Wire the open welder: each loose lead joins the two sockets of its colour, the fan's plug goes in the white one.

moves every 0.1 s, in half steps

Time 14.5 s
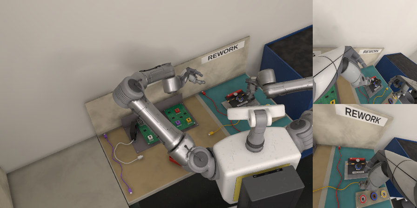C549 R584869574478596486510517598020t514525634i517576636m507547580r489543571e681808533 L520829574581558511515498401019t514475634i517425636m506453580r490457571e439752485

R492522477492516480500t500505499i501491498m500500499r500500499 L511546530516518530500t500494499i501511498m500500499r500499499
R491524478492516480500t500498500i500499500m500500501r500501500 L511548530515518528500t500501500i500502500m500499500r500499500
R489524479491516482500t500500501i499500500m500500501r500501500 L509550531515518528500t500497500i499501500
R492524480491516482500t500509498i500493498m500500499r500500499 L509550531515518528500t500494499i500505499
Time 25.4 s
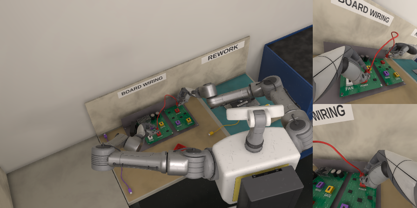C549 R486898592438574474462501592002t516538634i518563635m507548568r489547560e610839555 L452899547571559537543505410003t516464634i517437635m507451567r489453560e405812449

R495522496503496510500t504535483 L502518499499494494500
R500514496501498506500t504535483 L504510498
Rt504535483 L504502498500498500500
R504500498t504535483
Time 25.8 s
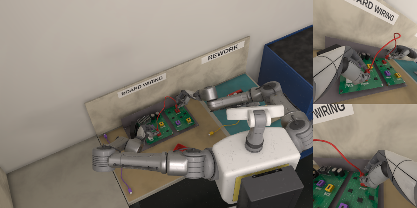C549 R486902592436572473459498591002t516538634i518563635m507548568r489547560e610845553 L452902547572557539546503411003t516464634i517437635m507451567r489454560e405815449

Rt504535483 L501498497500500500500
Rt504535483
Rt504535483
Rt504535483 L504498498
Rt504535483
R504498498t504535483 L506498499
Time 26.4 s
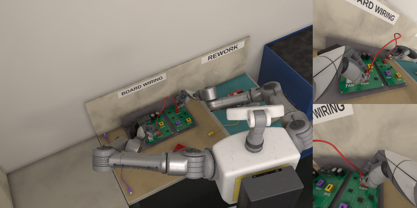C549 R486902592435571473460498591002t516538634i518563635m507548568r489547560e610846553 L452902547572557539546503411003t516464634i517437635m507451567r489454560e405815449

Rt504535483 L509498500
Rt504535483
R504496498t504535483
Rt504535483
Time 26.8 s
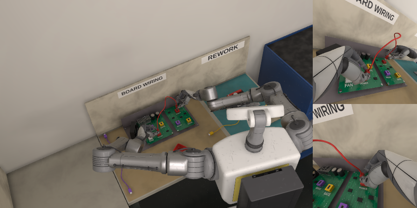C549 R486902592435571473460498591002t516538634i518563635m507548568r489547560e610846553 L453902547572557539546503411003t516464634i517437635m507451567r489454560e405816449

Rt504535483
R504500498t504535483i507465480
R504504498501500502500t504535483 L503500501
R503506496t504535483 L505502504
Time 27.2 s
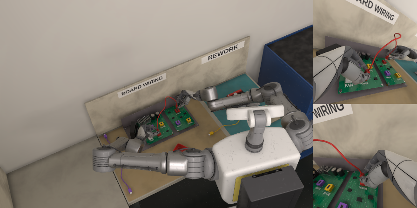C549 R486903592435571473460498591002t516538634i517563635m507548568r489547560e610846553 L453903548572557539546503411003t516464634i517437635m507451567r489454560e405816449

R503506496t504535483 L505504504
R502504499501500502500t504535483 L504502503499500498500
Rt504535483 L503500501
Rt504535483
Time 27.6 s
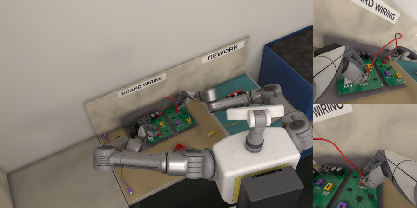C549 R486904592435571473459497591002t516538634i517563635m507548568r489547560e610848552 L453903549573557539546502411003t516464634i517437635m507451567r489454560e405817451

R504498498t504535483
Rt504535483
R504500498t504535483 L503500496
R504502498t504535483 L503504496
R503504496t504535483 L504506498
R501508497t504535483 L504508498
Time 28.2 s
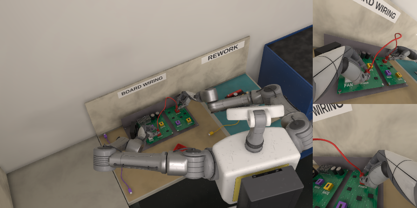C549 R486904592435571473460497591002t516538634i517563635m507548568r489547560e610849551 L453904548573557539546502411003t516464634i517437635m507451567r489454560e405818451

R502510499t504535483 L504510498
R502512499t504535483 L504512498t502481494i503518493m500500501
R501514497t504535483 L504514498t503478492i504522491
Rt503535483 L504514498t503474490i505525489
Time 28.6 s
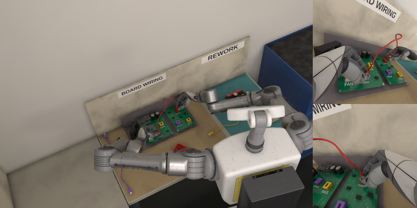C549 R486906592434571474460497591002t516538634i517563635m507548568r489547560e610851551 L453906548573556539546502411003t516463634i517437635m507451567r489454560e406819452

Rt504535483 Lt504471487i506528486
Rt504535483 Lt504467485i506532484
Rt503535483 Lt505464483i507535481
Rt503535483 Lt505465483
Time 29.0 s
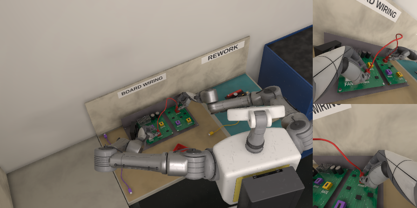C549 R486906592434571474460497591002t516538634i517563635m507548568r489547560e610851551 L453906548573556539546502411002t516463634i518437635m507451568r489454560e406819452

R499512498t503535483 L504510500t505465483
R499514498t503535483 L504514500t505465483
R498518496t503535483 L504518500t505465483
R498522496t503535483 L504522500t505465483
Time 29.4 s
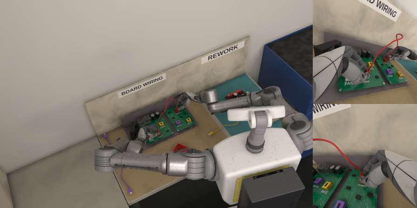C549 R486907592434571474460497591002t517538634i517563635m507548568r489547560e609852550 L453907548573556539546502411002t517462633i518437635m507451568r489454560e406820452

R498520496t503535483 L505520502t505465483
R499524498t503535483 L507522501t504465483
R499526498t504535483i507465481 L504524500t504465483
Rt504535483 Lt504465483
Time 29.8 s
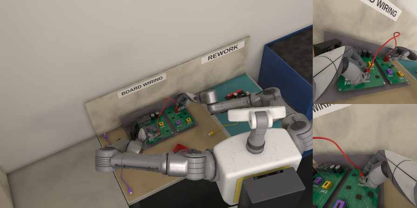C549 R486907592434570474459496591002t517538633i518563635m507548568r489547560e608852550 L453908548573556540546503411002t517462633i518437635m507451568r489454560e406821453

R499524498499500498500t504535483 Lt504465483
Rt505536482 L504518500t504465483
Rt505535483 Lt504465483
R499520498t505535483 L504516500t504465483
R501516497t504535483 L504510500t504465483
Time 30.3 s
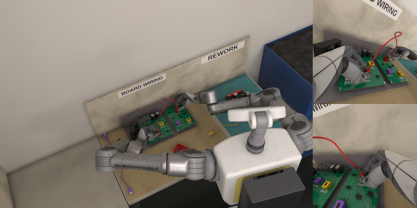C549 R486908592434570473459496591002t517538633i518563635m507548568r489547560e608853550 L453908549573556539546503411002t517462633i518437635m507451568r489454560e406821453

R501510497t505536482 L504502498t504465483
R502504499t504535483 L501496497t504465483
R504500498t505536482 L501492497t504465483
R505494497t505536482 Lt504465483
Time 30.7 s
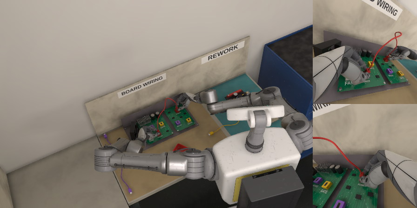C549 R486907592434571473460497591002t516538633i518563635m507548568r489547560e609852550 L453908549573557539546502411002t516463634i518437635m507451568r489454560e406820452

R505492497t505536482 Lt504465483
Rt505536482 L503494496t504464483
Rt504536482 L503494496501500502500t504464483
Rt504536482 Lt504465483
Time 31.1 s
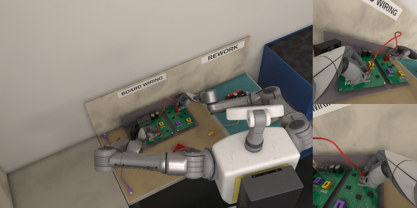C549 R486907592435571473460497591002t516538633i517563635m507548568r489547560e610852550 L453907549572557539546502411002t516463634i518437635m507451568r489454560e406820451

Rt504536482 Lt504465483
R504496498t504536482 L503496496t504465483
R504502498t504536482 L503502496t504465483
R504506498t502523491i504478490 L501506497t502478491i503523490
Rt500504499i500496499 Lt500496499i500504499
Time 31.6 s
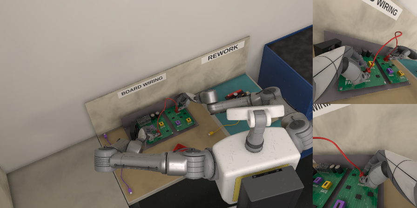C549 R486907592434570473460497591002t516538633i518563635m507548568r489547560e610852550 L453908548572557539546502411002t516463633i527437636m507451568r489454560e406820452

Rt500499500i499500500 Lt500501500i496500500
Ri499500500 L504500500t500501500i490499499
Rt500499500i500500499 Lt500501500i497500499
Lt500501500i499500499
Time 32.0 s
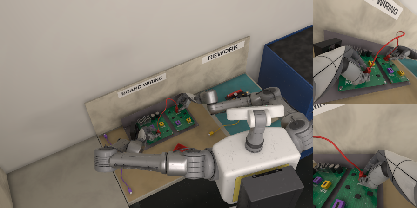C549 R486908592434571473460497591006t516535634i517565635m507548568r489547560e610852550 L453909548572557539546502411006t516465634i518435635m507451568r489454560e406821452

Rt500497500i500504500 Lt499503500i499497500
Rt499492500i500508500m500500502r500498504 Lt499507500i499492500m500499503r500502504
R504498498t499493500i499508500m500499508r500499505 L504498498i499492500m500502507r501503507
Rt499496500i499504500m500499507r500499506 Lt499504500i499496500m500504507r501502508
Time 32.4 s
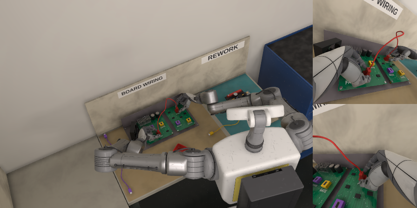C549 R486908592434571473460497591016t515528634i517573635m507547573r489546564e610852550 L453909548572557539546502411015t515471634i517427635m507452573r489456565e406821452

Rm499500507r500499506 Lt500501500m500501507r500501506
Rt500501500m499500502r500499505 Lr500500504
Rm500500502r500498504 Lm500499504
Rm500500502
Lr500500501
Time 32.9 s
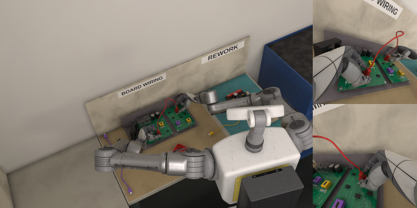C549 R486908592434571473459497591015t515529634i516574635m507547577r489543571e610852550 L453909548572557539546502411015t515472634i516427635m507453579r489456571e406821452

Rm500500502 Lm500500501
Rm500500502
R504496498m500500502 L501496497
R507492501 L495492496499502498500
R514484502 L492486493497504499500
R526474498e519468515 L491478487496504502500
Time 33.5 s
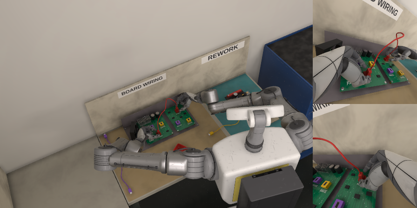C549 R487907592434571473459497591015t515529634i516574635m507547580r489543571e611851550 L452907548573557537545501411015t515472634i516427635m507453580r489456571e406818452

R538466491501500497500e535462515 L496470479495506503500
R551462476503500494500 L506466472492506506500
R563464460504498491500 L524464467489506510500
R571468445505498488500 L540464464489508513500
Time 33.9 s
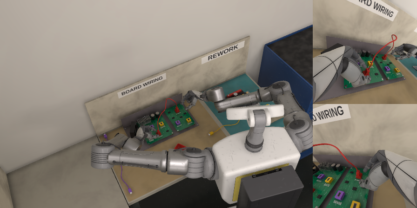C549 R498900587437574475459496591015t515529634i516573635m507547580r489543571e623844553 L453901542572562531541498409015t515472634i516427635m507453580r489456571e405808449

R575470436504498487500 L550466462487508514500
R577472431506498486500e567452503 L557470461485506515500
R578472430505498484500e564450501 L559470462485506515500
R576472429505498484500e559454496 L560470460487506514500e498518462
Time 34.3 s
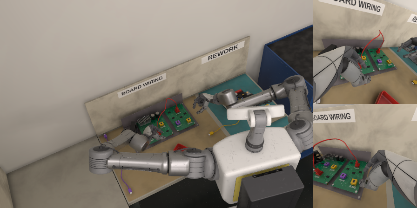C549 R515894573446581479459496591015t515529634i516573635m507547580r489543571e639836553 L463894534566573521538492408015t515472634i516427635m507453580r489456571e404805440

R577472431505498484500e555452494 L560468460487506514500e501510477
R577472431506498486500e553450493 L559468462488506515500
R578472432506498486500e551454489 L558470465486506516500
R577474435505498484500 L557472466486504516500
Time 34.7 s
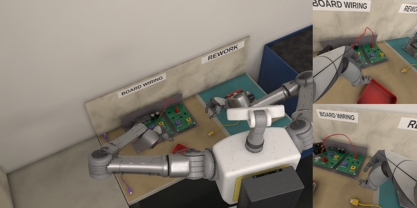C549 R531888559454587483459496591015t515529634i516573635m507547580r489543571e652827550 L475888525557581511535487407015t515472634i516427635m507453580r489456571e404805437

R577478444504498482500 L558474472487502518500
R575484463508498480500 L559480483486502521500
R576492485509498477500e532448488 L559488496483502524500
R574498509509498475500 L561498513484502529500
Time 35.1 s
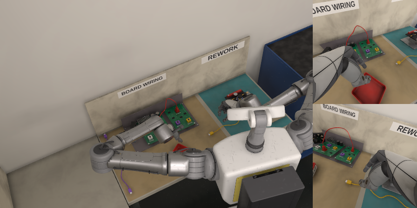C549 R548884551467594489457496590015t515529634i516573635m507547580r489543571e661818547 L486884521544590501537483408015t515472634i516427635m507453580r489456571e405810449

R574504525510498472500 L564502523483502532500
R575506531510498472500 L566504527484500533500
R575506531511500474500 L565506529485500535500
R573506532513500473500e520464487 L566508527486500534500
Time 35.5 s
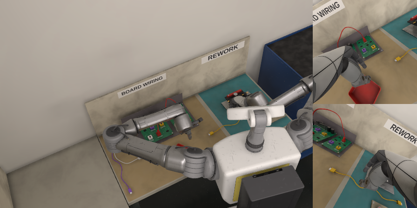C549 R565886557487599496456497590015t515529634i516573635m507547580r489543571e668809543 L499886526521597490541482411015t515472634i516427635m507453580r489456571e416821482

R574508534513500473500e516464487 L566508527487502536500
R572508535513500473500 L564508528487502536500e617506633
R571510533513498473500 L564510528487502536500e625480622
R569514534513498473500 L564516528490502537500e633462611
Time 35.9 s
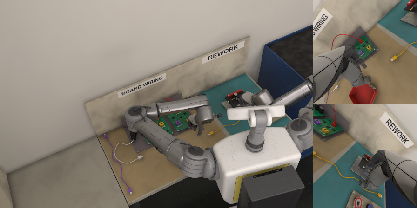C549 R582888566507600506455498589015t515529634i516573635m507547580r489543571e673803540 L511888532495598481545485412015t515472634i516427635m507453580r489456571e440822511

R566518536511500474500 L560520528492502536500e634458593
R561526538511500474500 L554528530492502536500e636462575
R556534538511500474500 L550536530491502534500e633468559
R554538542512500476500 L548540531492504531500e634474545
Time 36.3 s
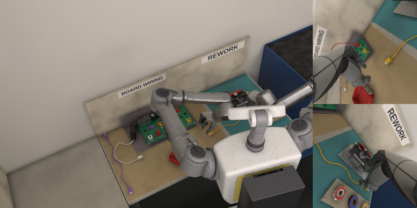C549 R597894575526596514454499589015t515529634i516573635m507547580r489543571e674803538 L523894539468591474547491412015t515472634i516427635m507453580r489456571e471814528

R554540542512500476500 L548542531493504531500e635482533
R554540542512500476500 L548542531492506531500
R553540540512500476500 L545540531493506531500e625512509
R544534536511498478500 L539536527495506525500
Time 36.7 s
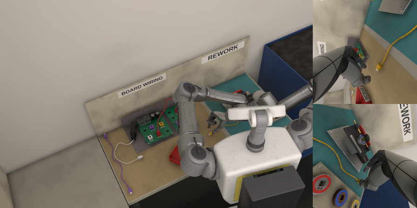C549 R610903585543588522454500589015t515529634i516573635m507547580r489543571e673808540 L533903546446579470545497411015t515472634i516427635m507453580r489456571e500814533

R534528527510498484500 L531528520495504521500
R523516518505500488500 L520520512498504513500
R514508509503500494500 L510510506499504507500
hold
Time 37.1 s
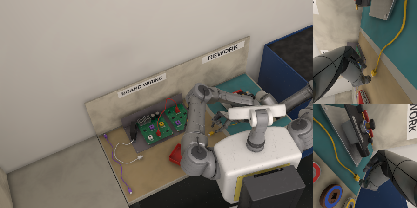C549 R617908590550582526454500589015t515529634i516573635m507547580r489543571e672811540 L537908550436571469543500410015t515472634i516427635m507453580r489456571e513818532

L500500496
hold
L499498498
hold
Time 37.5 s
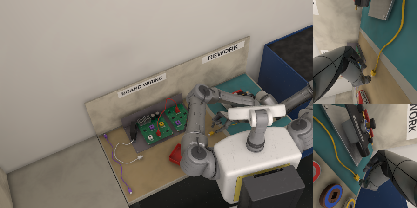C549 R617908590550582527453500588015t515529634i516573635m507547580r489543571e672811540 L538908550436571470543500410015t515472634i516427635m507453580r489456571e513818532

hold
R496498497 L495500498
hold
R496498497 L495498498
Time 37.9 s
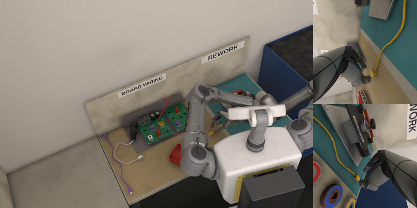C549 R616908590550582527453500588015t515529634i516573635m507547580r489543571e672811540 L537908550436571470543500410015t515472634i516427635m507453580r489456571e512818532

hold
hold
hold
R500506500 L497508495
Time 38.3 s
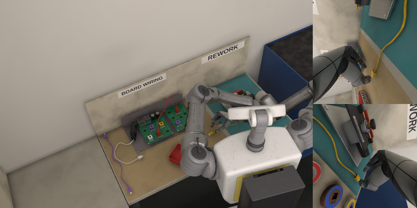C549 R616908590550582527453500588015t515529634i516573635m507547580r489543571e672811541 L537908550436571470543500410015t515472634i516427635m507453580r489456571e512818532

R503516501501502497500 L494518492501504502500
R505524502 L491526491501506502500
R506528503e493520504 L489530492502504499500
R505522502e495516503 L493522495502502499500
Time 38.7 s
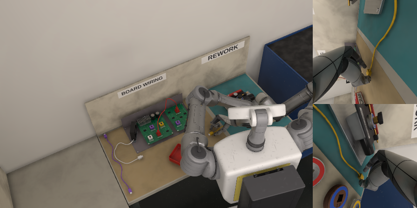C549 R618914591552582526454500589015t515529634i516573635m507547580r489543571e671815541 L535914549435571472540501408015t515472634i516427635m507453580r489456571e512821532

R502512499e495510503 L495512496500502500500
R502504499e498506501 L495506496
Re498502501
L499498498
